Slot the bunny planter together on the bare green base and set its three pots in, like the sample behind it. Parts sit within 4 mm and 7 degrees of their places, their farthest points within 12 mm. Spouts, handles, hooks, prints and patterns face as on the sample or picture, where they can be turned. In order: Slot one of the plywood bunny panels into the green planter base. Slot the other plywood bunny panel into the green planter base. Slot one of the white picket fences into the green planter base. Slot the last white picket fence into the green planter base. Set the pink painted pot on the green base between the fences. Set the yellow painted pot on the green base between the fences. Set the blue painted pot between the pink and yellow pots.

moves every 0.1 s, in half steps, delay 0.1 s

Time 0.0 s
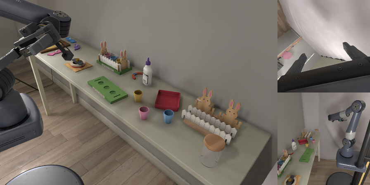C534 R423552358486508401589457484110e355510412

hold
B501497500
B505491500
B510481500
B516472500
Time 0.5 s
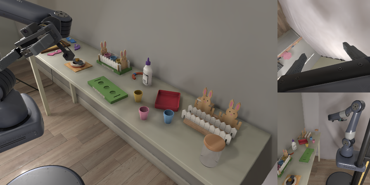C534 R424552358486508401589457484110e356510411

B520464500
B524457500
B527451500
B529446500
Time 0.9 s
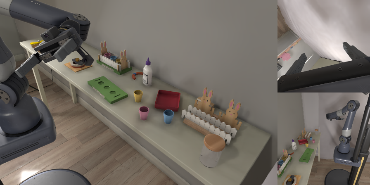C534 R443552349486508401589457484110e372510404

B531443500
B532442500
B532442501
B530444501
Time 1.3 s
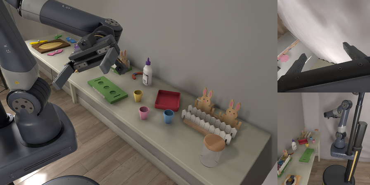C534 R469552337486508401589457484110e398510392

B529446500
B527451500
B524457500
B520464500
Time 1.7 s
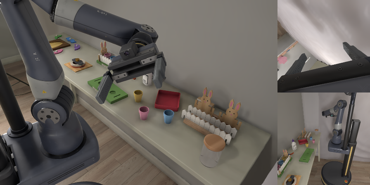C534 R493552326486508401589457484110e422510381

B515473500
B510482500
B505491500
hold
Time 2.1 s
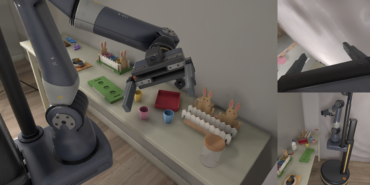C534 R504552320486508401589457484110e435510374

hold
hold
hold
R502500501500500500460
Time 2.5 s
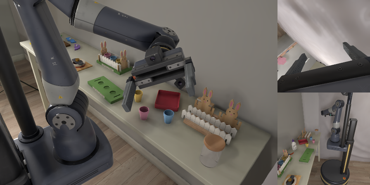C534 R504552321486508401589457484110e436510374

R512504507502498494460
R527508514505496487460
R542514524507494477460
R556518534509492471460
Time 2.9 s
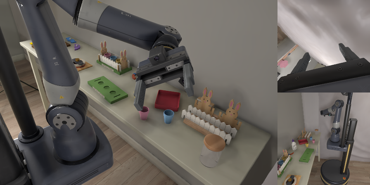C534 R508553323489511401586451485083e437510374

R563522543512492468460
R566524546515492465460
R565524550515494465463
R561526553515494465500
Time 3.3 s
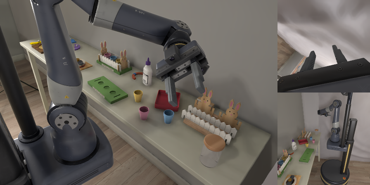C534 R521558333498522402572433484047e445510375

R561528555517494466500
R559528558518496464500
R558528562519498467500
R555530565521500467500
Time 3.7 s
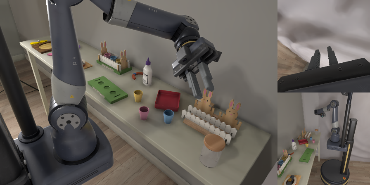C534 R534564346508533406553418476024e454511378

R552530566521500467500
R549530568521500467500
R546532571523502468500
R545532573524504470500
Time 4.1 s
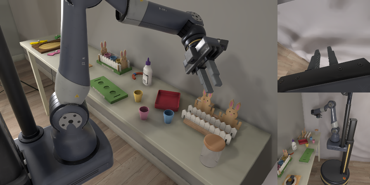C534 R545570359515543411534413464024e462513383

R543532574524506470500
R538534574524508470500
R537534578525508473500
R534534579527508474500
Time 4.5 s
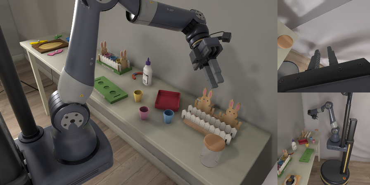C534 R554578375522553418512415448024e469515388

R531534578527510474500
R528536579526512476500
R527536581526512476500
R524536579528514476500
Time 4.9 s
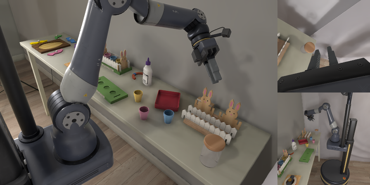C534 R561585393527564428491427432024e476519395

R520534578529514479500
R518534577527514480500
R516534577526516482500
R515536578528518483500
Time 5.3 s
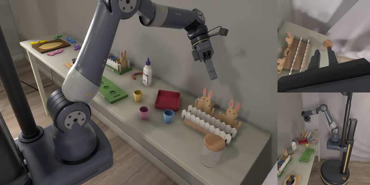C534 R566594413531573439470447421024e481524402

R514534576530518483500
R511534574527518485500
R508534571526520486500
R508534571528520487500
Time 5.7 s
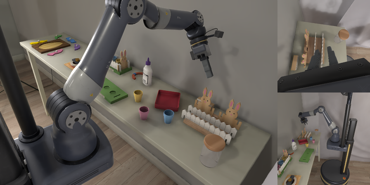C534 R569602430532581450452468418024e485529408

R506532570528520489500
R503530567525522490500
R502528563525522490500
R502526556522518491500
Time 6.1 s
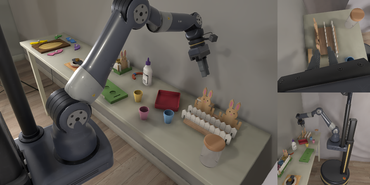C534 R570610446532587461437489423024e489535415

R502520541517514494500
R501514526511510498500
R500504513
R499500502503500499500
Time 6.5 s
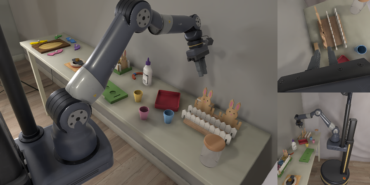C534 R571614454531589468429499429024e491538418

hold
hold
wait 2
R498498495
R498496495
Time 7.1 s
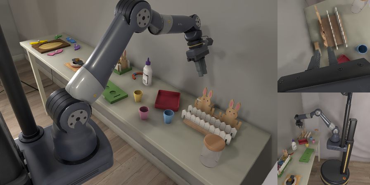C534 R571614455532589469429500429024e491538418

hold
hold
hold
R503514493
R510532485
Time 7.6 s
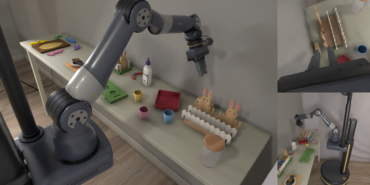C534 R571614454532589469429500429024e491538418

R517554477
R523566472
R526574471
R524572470
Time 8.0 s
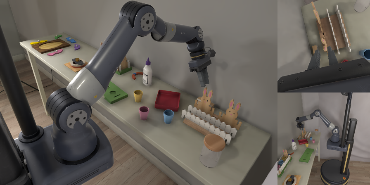C534 R575627449531590468429500429024e494541418

R521566472500502500500
R519558477
R515544482
R509528486
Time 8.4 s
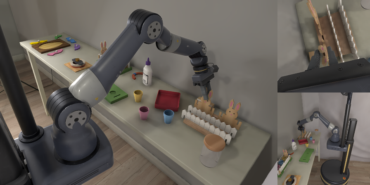C534 R579640445531590468429500430024e500547418

R503512493
hold
hold
R500498500500500500476
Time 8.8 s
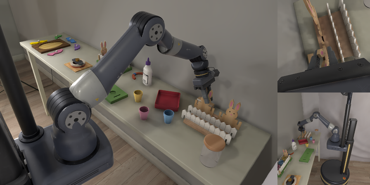C534 R581644443531589468429500430024e502549418

hold
R499498497
hold
hold
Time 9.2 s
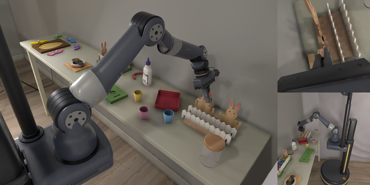C534 R581644443531589468429500430005e502549418

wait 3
R498482499
R498462499
R499440497
R496428499500498500500
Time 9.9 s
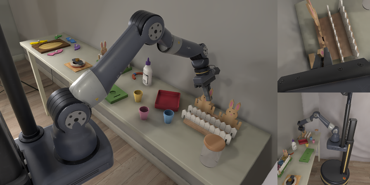C534 R581641443531589468429500430005e501547418

R480428507500494500500
R456436520500488500500
R432452532500480500500
R414468541499476502500
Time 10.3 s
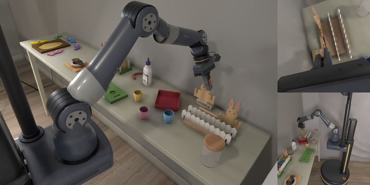C534 R578627445532589469431500427005e494539415

R405478548499472502500
R402482551500472500500
R403486549500472500500
R403488549502470501500
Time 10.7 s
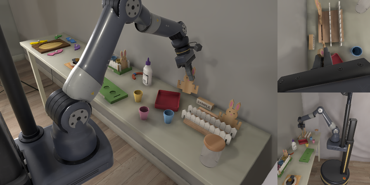C534 R557620456538589477449500414005e481529415

R403492549502470501500
R401492548499472502500
R403494549499472502500
R403496549500470500500
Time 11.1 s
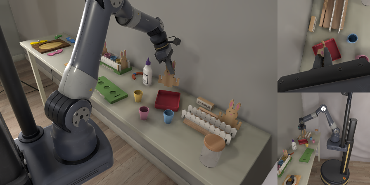C534 R535618467543589486469500405005e468523414

R401496548502470501500
R401496548502472501500
R400498550500472500500
R402500551499470502500
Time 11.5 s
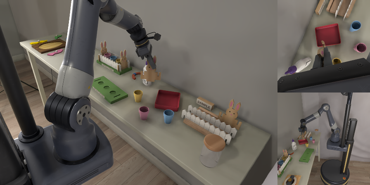C534 R513617478545589496491500400005e458520413

R402500551501470503500
R401502548502472501500
R401504548500472500500
R400504550500470500500
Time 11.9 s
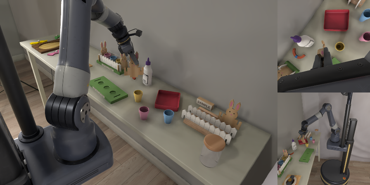C534 R494617488545589505510500401005e450520415

R403504549501470503500
R403506549501470503500
R403508549500472500500
R401510548500472500500
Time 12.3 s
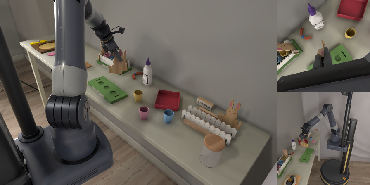C534 R469619501542589516535500406005e443521419

R401514548502470501500
R403518547502470501500
R411526544500474500500
R424532538500478500500
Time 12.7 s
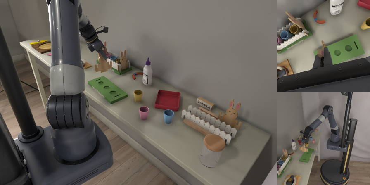C534 R448622512538589525555500416005e435525425

R451534522502486501500
R479532509501492503500
R496520500
R501506498500500500500
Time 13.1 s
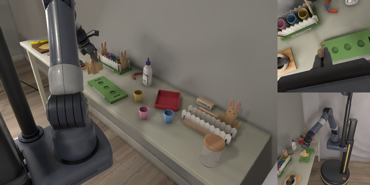C534 R436629517535589529564500423005e430530430

hold
hold
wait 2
R503498499
hold
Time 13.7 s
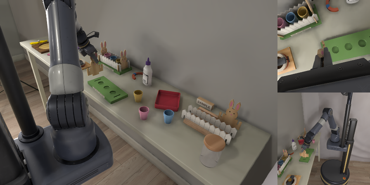C534 R436631517534589529564500423005e430530431

hold
hold
R503508499
R504518500
R506528502500502500500
